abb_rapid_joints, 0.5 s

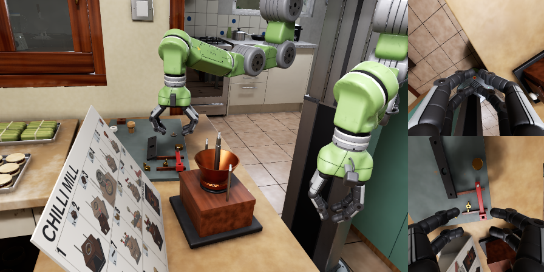R joints -7 -7 81 34 127 137 -10, 532 -146 123, 0 -1 -100, -82 58 -1, 50, tips 18 -35 136, 18 31 131, -18 31 131, -18 -30 131. L joints 20 -25 79 61 115 154 -139, 435 329 117, 0 0 -100, 59 -81 0, 4, tips 18 10 147, 18 -10 147, -18 -10 147, -18 10 147. Torso joints 749. Base. Camera 935 568 490, -53 -74 -42, -82 57 5
T_ROB_R: MoveAbsJ [-6.8,-7.3,81.4,33.6,127.5,137.4,-10.1], vmax, fine, tool0;
T_ROB_R: g_MoveTo 49.8;
T_ROB_R: Set_thumb [18.4,-34.8,136.2];
T_ROB_R: Set_index [18.4,31.0,131.2];
T_ROB_R: Set_middle [-18.4,31.0,131.2];
T_ROB_R: Set_ring [-18.4,-30.3,130.9];
T_ROB_L: MoveAbsJ [20.4,-25.2,79.2,61.0,115.0,153.9,-139.3], vmax, fine, tool0;
T_ROB_L: g_MoveTo 4.1;
T_ROB_L: Set_thumb [18.4,10.3,146.9];
T_ROB_L: Set_index [18.4,-9.8,146.6];
T_ROB_L: Set_middle [-18.4,-9.8,146.6];
T_ROB_L: Set_ring [-18.4,10.1,146.8];
Set_torso [748.6];
Set_base [0.0,0.0,0.0];

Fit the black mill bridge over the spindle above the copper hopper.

T_ROB_R: MoveAbsJ [8.4,-1.3,68.3,32.0,137.2,122.8,-24.1], vmax, fine, tool0;
T_ROB_R: g_MoveTo 43.1;
T_ROB_R: Set_thumb [18.4,-30.5,130.3];
T_ROB_R: Set_index [18.4,29.0,130.6];
T_ROB_R: Set_middle [-18.4,28.8,129.9];
T_ROB_R: Set_ring [-18.4,-28.4,129.5];
T_ROB_L: g_MoveTo 3.6;
T_ROB_L: Set_thumb [18.4,10.1,146.4];
T_ROB_L: Set_index [18.4,-9.6,147.0];
T_ROB_L: Set_middle [-18.4,-9.6,147.0];
T_ROB_L: Set_ring [-18.4,10.4,147.0];
Set_base [0.1,0.0,0.0];
